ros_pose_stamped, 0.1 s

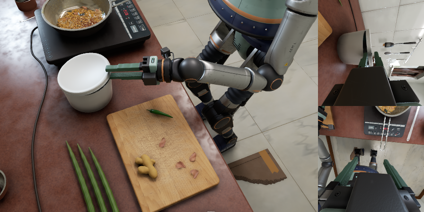R 340 -69 347, 0 0 -100, 0 -100 0, 80. L 605 170 126, 89 -43 -15, 13 -7 99, 20. Camera 687 719 740, -22 -52 -82, -93 36 2
right_pose: {position: {x: 0.3404, y: -0.0692, z: 0.3470}, orientation: {x: -1.000, y: 0.001, z: 0.000, w: 0.001}}
right_gripper: {position: 0.0800}
left_pose: {position: {x: 0.6049, y: 0.1701, z: 0.1258}, orientation: {x: 0.644, y: 0.402, z: 0.349, w: 0.550}}
left_gripper: {position: 0.0203}

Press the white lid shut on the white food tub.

right_pose: {position: {x: 0.3404, y: -0.0693, z: 0.3469}, orientation: {x: -1.000, y: 0.001, z: 0.000, w: 0.001}}
left_pose: {position: {x: 0.6052, y: 0.1699, z: 0.1256}, orientation: {x: 0.645, y: 0.402, z: 0.349, w: 0.549}}
left_gripper: {position: 0.0273}
